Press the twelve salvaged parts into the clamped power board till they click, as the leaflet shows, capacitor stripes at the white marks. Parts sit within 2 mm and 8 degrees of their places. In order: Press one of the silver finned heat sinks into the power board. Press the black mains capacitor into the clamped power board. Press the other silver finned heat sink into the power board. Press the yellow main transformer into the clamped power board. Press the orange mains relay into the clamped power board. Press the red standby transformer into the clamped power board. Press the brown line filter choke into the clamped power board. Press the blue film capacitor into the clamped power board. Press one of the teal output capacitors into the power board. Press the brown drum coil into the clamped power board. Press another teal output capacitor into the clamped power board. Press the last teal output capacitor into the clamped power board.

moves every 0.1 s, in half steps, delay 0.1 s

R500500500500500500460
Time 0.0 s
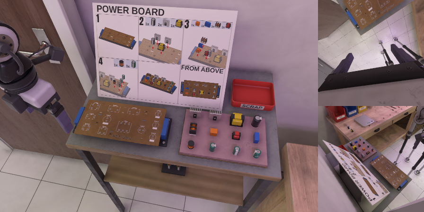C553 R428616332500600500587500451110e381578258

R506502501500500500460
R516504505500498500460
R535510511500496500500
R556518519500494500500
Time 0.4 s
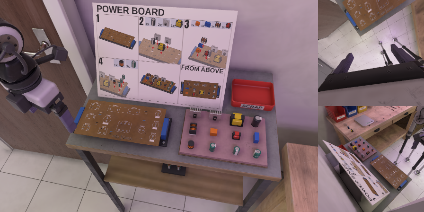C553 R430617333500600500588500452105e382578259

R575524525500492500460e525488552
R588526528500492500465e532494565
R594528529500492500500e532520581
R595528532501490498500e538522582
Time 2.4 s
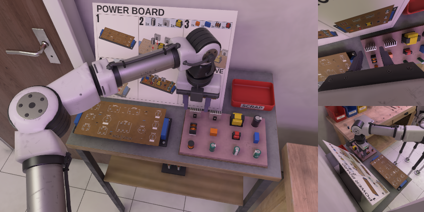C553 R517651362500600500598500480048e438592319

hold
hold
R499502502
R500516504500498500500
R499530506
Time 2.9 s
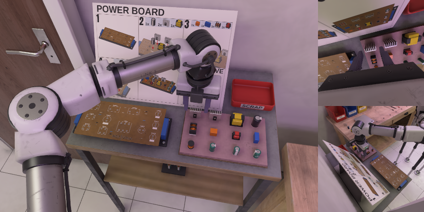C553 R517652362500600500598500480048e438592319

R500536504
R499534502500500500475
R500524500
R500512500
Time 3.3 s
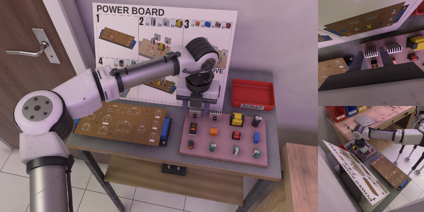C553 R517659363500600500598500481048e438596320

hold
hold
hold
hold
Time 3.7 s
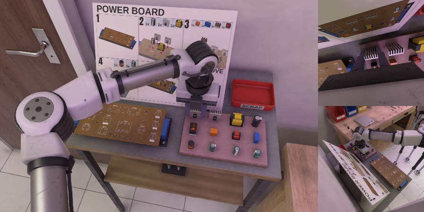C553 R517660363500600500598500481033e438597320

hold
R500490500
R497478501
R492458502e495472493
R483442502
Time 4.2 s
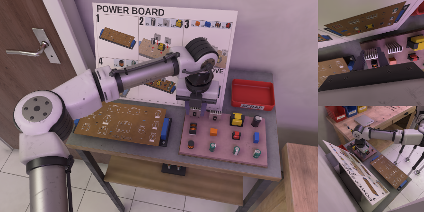C553 R516657363500600500598500481033e438596320

R454444503
R423458509
R408476511e432486470
R402490510e430490466
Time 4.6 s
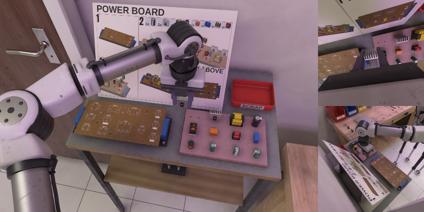C553 R504646364501600500598499481033e431591316

R402498510e435502469
R401500512e437504466
R401500512e440500463
R401500512e445504463
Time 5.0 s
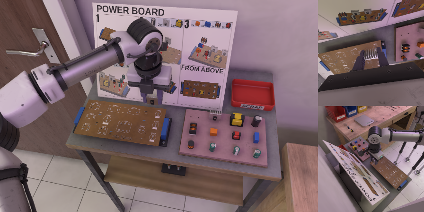C553 R482646366501600500598499481033e416590309

R403502511e448506463
R405506512e455508467
R415512511e462510471
R430518508e468512475
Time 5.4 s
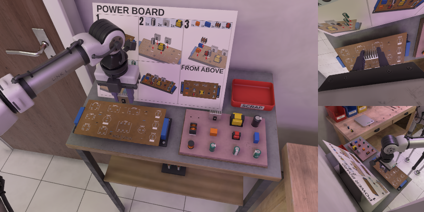C553 R461646369501600500598499481033e404591301

R456520504
R480518502
R493512500
hold
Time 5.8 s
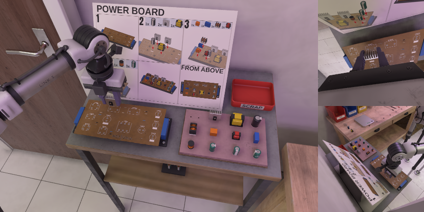C553 R453651369500600500598500481033e400594297

hold
hold
R502510501
R502518501
R500518500
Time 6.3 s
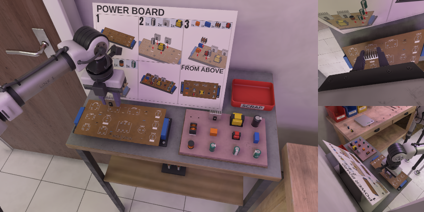C553 R453652369500600500598500481033e400595297

R500514500
R500512500
R500510500
R500506500
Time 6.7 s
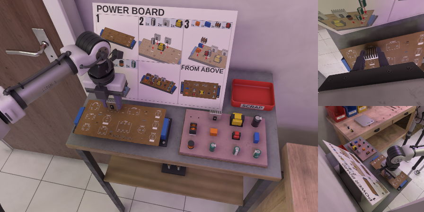C553 R453655369500600500598500481033e399596298

hold
hold
R500506500
R500512500
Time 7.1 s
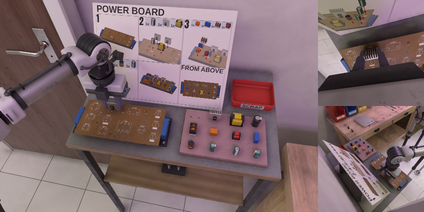C553 R453656369500600500598500481033e399597298

R500512500
R500510500
hold
hold
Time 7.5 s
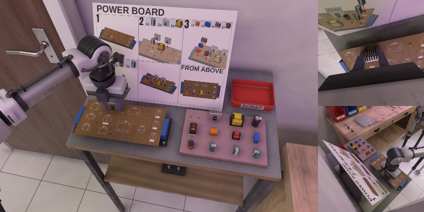C553 R453658369500600500598500481033e399598298

R500494500e501490498
R500484500e503486499
R500484500e501490498
hold
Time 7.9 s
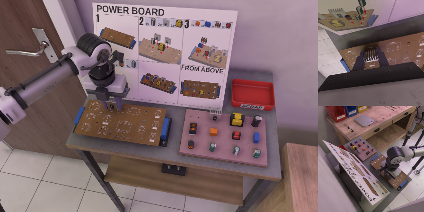C553 R453656369500600500598500481033e399596298

hold
hold
R500492500
R500486500
R500484500
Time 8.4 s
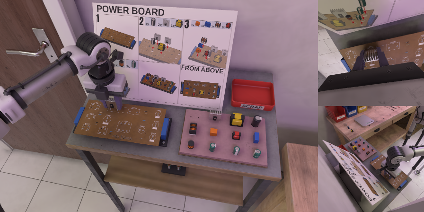C553 R453655369500600500598500481033e399596298

R500484500
R500488500
hold
R500500500
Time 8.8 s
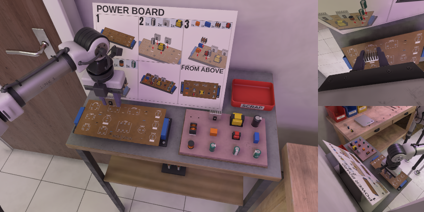C553 R453652369500600500598500481033e400595297

hold
R500502500
R500512500
R501522498
R501522498
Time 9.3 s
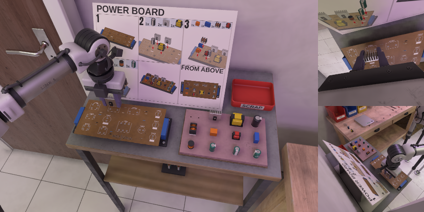C553 R453653369500600500598500481033e400595297

R500516500
R499514502
R500512500
R500508500
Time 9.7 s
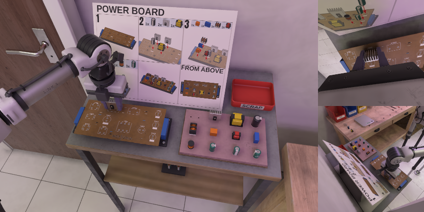C553 R453657369500600500598500481033e399597298

hold
hold
R500500500500500500510
R500500500500500500509
hold
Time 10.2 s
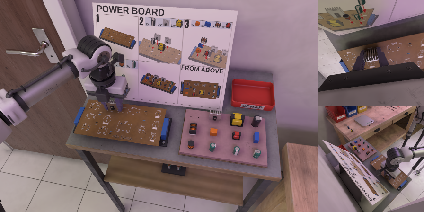C553 R453658369500600500598500481033e399598298

hold
R500490500e501488498
R500470500e502478497
R500458500
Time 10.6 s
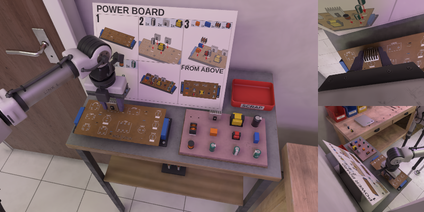C553 R453657369500600500598500481042e399597298

R499458497
R499468497
hold
hold
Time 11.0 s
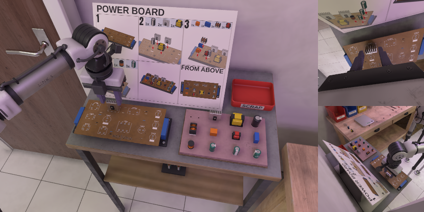C553 R453648369500600500598500481042e400593297

R500502500500500500460
R500500500500500500460
R500500500500500500460
R500500500500500500468
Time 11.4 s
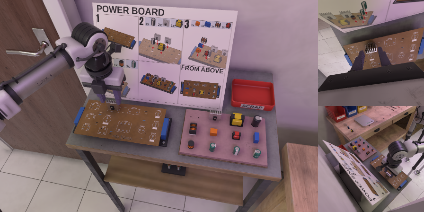C553 R453648369500600500598500481033e400593297

hold
hold
hold
hold
R500504500
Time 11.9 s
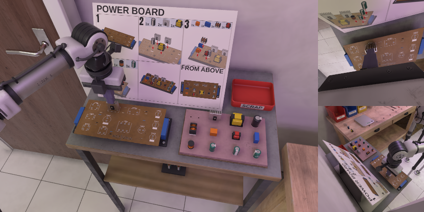C553 R453648369500600500598500481000e400593297

R500510500
R502512501
R500514500
R500520500
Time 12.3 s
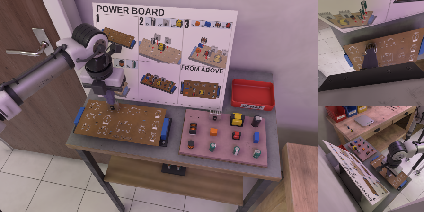C553 R453649369500600500598500481000e400594297

R500522500
R500522500
R500520500
R500510500
R500498500e501492498
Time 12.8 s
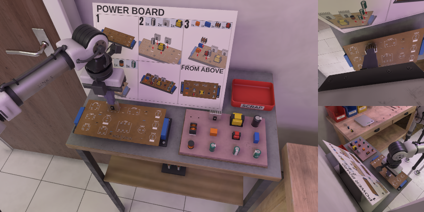C553 R453649369500600501598500481000e399594297

R500496500
hold
hold
hold
